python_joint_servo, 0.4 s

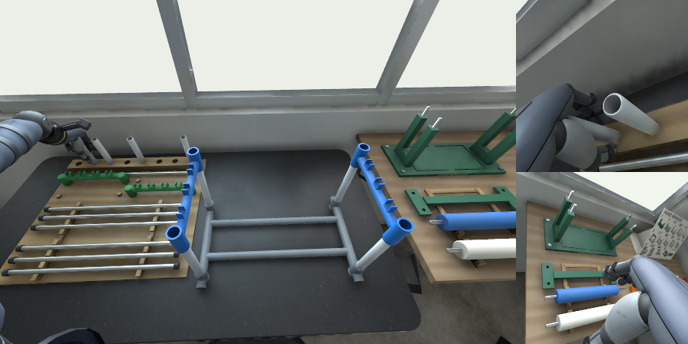R joints 98 97 -67 130 -103 95 -123, 381 -440 343, 0 0 -100, 88 -48 0, 96, tips 15 -12 123, 21 106 124, 4 106 125, -13 107 122, -28 104 102. L joints 72 59 -86 39 89 -42 3, 613 653 74, -6 1 -100, -92 -39 5, 27, tips 15 -26 125, 24 -68 125, 6 -68 126, -10 -40 66, -21 -39 60. Torso joints 641. Base. Head 6 49. Camera 128 8 610, 66 6 -75, 10 -100 0
right.servo_j([1.703, 1.698, -1.162, 2.263, -1.798, 1.667, -2.155])
right.gripper.move(0.096)
right.move_thumb(0.015, -0.012, 0.123)
right.move_index(0.021, 0.106, 0.124)
right.move_middle(0.004, 0.106, 0.125)
right.move_ring(-0.013, 0.107, 0.122)
right.move_little(-0.028, 0.104, 0.102)
left.servo_j([1.263, 1.035, -1.495, 0.681, 1.559, -0.737, 0.057])
left.gripper.move(0.027)
left.move_thumb(0.015, -0.026, 0.125)
left.move_index(0.024, -0.068, 0.125)
left.move_middle(0.006, -0.068, 0.126)
left.move_ring(-0.010, -0.040, 0.066)
left.move_little(-0.021, -0.039, 0.060)
torso.move(0.641)
base.move(0.000, 0.000, 0.000)
head.move(0.098, 0.851)

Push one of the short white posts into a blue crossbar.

left.servo_j([1.249, 1.024, -1.488, 0.663, 1.566, -0.726, 0.048])
left.gripper.move(0.022)
left.move_thumb(0.015, -0.032, 0.125)
left.move_index(0.024, -0.064, 0.125)
left.move_middle(0.006, -0.063, 0.126)
head.move(0.100, 0.850)
